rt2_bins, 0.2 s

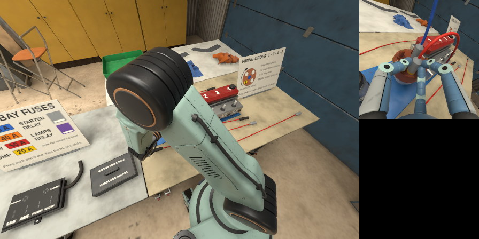R 415 86 170, 62 -73 -28, -77 -63 -8, 12, tips 0 -25 149, 11 5 146, 1 5 140. Base. Head -20 55. Camera 37 186 697, 54 -20 -82, -34 -94 0

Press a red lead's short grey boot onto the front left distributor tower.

0 128 128 128 130 129 136 255 128 128 128 128 128 128 128 128 128 128 128 128 128 128
